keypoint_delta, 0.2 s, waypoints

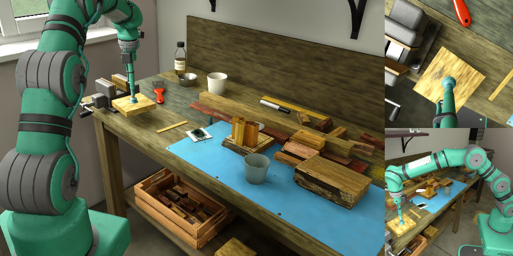R -215 541 1155, 0 100 0, 99 0 -14, 0. Camera 1429, 0 49 87, 100 -1 0

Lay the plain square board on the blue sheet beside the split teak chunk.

R513461488
